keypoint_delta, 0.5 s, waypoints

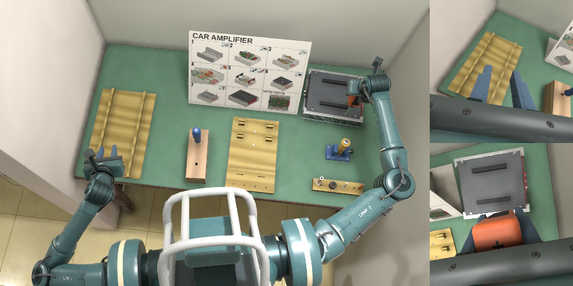R 463 1302 675, 5 93 36, 99 -1 -10, 42. L -355 1257 455, -9 58 81, 99 0 12, 30. Base. Camera 1539, -1 93 35, 100 2 0

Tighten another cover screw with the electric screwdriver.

R542507486513500499493500499 L500500500 B500500500
